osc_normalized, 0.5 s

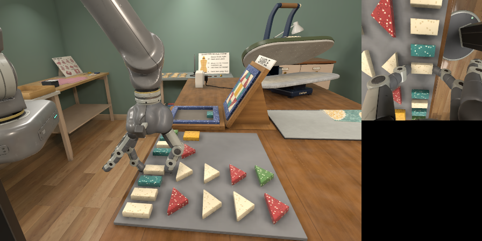R 429 -128 31, 0 0 -100, -91 42 0, 52, tips 0 -38 176, 30 118 163, 0 37 178, -30 122 160. Base. Camera 365 -609 340, 26 89 -36, 95 -30 -4

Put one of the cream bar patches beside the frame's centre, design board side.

[0.011, 0.016, 0.119, 0.000, 0.000, 0.000, 0.51, 0.000, 0.000, 0.000, 0.000, -0.014, 0.014, 0.000, 0.000, 0.000, 0.000, -0.042, 0.029, 0.000, 0.000, 0.000]
